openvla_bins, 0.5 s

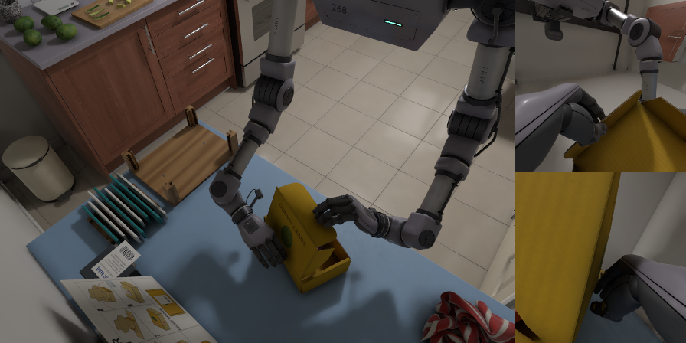R 61 234 965, 50 81 30, 35 13 -93, 13, tips 15 33 125, 22 60 126, 5 60 126, -12 61 121, -31 62 110. L 157 112 876, -97 24 10, 25 78 57, 0, tips 15 -44 122, 22 -59 125, 5 -57 124, -11 -54 122, -30 -56 109. Base. Camera 963, -6 -63 -78

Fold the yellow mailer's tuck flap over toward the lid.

128 128 128 128 128 128 37 128 128 128 128 129 128 128 128 128 128 128 128 128 128 128 103 148 128 128 128 128 1 128 127 127 128 126 129 128 128 127 128 130 127 128 128 128 128 128 128
